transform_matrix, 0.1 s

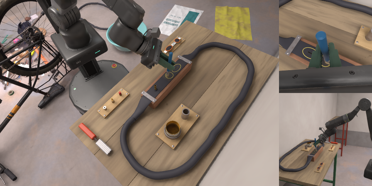R 660 206 925, 56 52 -64, 68 -73 1, 13. Camera 995 -108 1462, -48 23 -84, 57 82 -11
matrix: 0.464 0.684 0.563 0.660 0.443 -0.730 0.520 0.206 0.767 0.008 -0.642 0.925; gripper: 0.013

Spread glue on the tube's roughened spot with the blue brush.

matrix: 0.467 0.685 0.559 0.650 0.432 -0.729 0.531 0.243 0.771 -0.006 -0.636 0.922; gripper: 0.000
